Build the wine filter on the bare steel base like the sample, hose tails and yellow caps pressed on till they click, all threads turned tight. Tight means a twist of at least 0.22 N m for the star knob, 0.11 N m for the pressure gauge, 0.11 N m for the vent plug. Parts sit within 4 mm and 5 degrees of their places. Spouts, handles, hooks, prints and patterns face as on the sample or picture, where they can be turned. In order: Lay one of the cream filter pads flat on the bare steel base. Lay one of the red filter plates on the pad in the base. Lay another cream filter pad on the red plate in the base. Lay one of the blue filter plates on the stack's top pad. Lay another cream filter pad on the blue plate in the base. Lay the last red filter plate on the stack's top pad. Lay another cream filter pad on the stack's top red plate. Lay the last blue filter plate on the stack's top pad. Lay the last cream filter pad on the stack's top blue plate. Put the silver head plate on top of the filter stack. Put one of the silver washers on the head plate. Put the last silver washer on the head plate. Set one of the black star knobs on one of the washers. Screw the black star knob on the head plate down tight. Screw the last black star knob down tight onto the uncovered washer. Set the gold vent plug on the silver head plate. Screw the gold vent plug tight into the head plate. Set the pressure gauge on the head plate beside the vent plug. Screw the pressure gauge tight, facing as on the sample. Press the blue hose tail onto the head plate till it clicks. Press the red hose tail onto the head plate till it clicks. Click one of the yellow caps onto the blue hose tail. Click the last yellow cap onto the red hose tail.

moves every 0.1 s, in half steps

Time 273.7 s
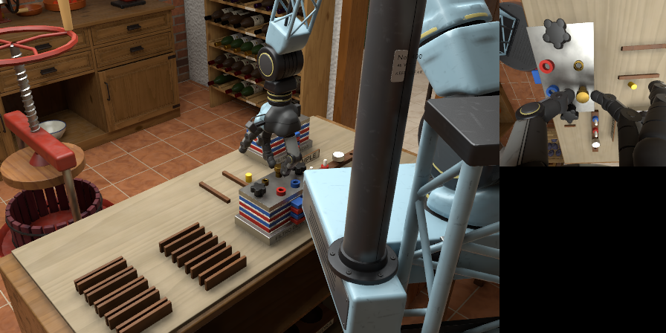C531 R515664524500600501441499581028t500474675i530616664m500525678r470618663e544492480

R502500500498408500500i500508494r500507495
R500500500498414500500i500504497
R500500502500446502500i500501499
hold
Rr500501499
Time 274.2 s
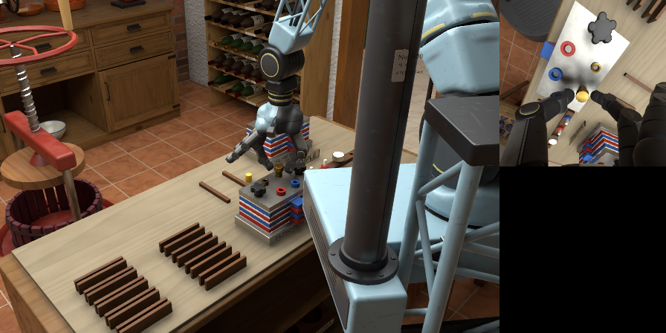C531 R516664525499600501406499533029t500473676i530623658m500525678r470623658e552493485

Ri500502498
R500500500500500500500t500501500i500502498m500498500
Rt500504500m500495500
hold
Rt500501500m500499500
Rt500503499i500502498m500494498r500501499
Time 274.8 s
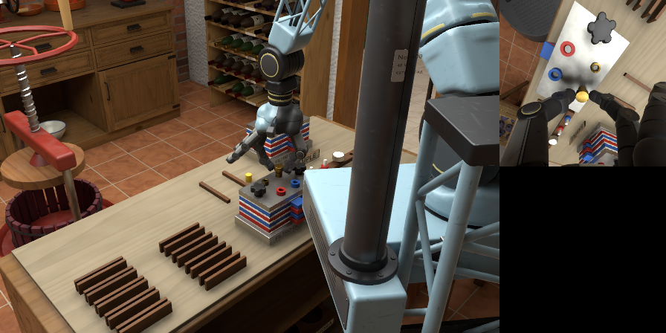C531 R515664525499600501406499533023t500475676i530622659m500521678r470623658e552493485

Rt500509497i500498501m500486494r500497502
R500500498500508500500t500514495i500494505m500478491r500493506
R502500498500540500500i500492506m500480492r500491507
R500500498500576500500i500494505m500480492r500493505
R500500498500592500500i500496503r500494504
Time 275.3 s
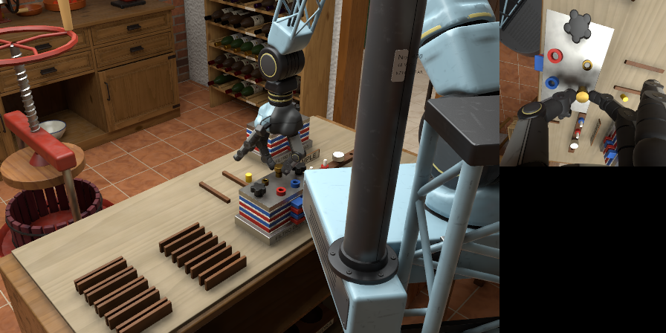C531 R515664525499600501425499566018t500477675i530610669m500519677r470612667e548493483

R500498498500596500500i500498501r500493504
R500498498500596500500i500498501r500493505
R500500498498594500500r500492505
R500500498498594500500i500496502
R500500498500596498500i500495503r500500499
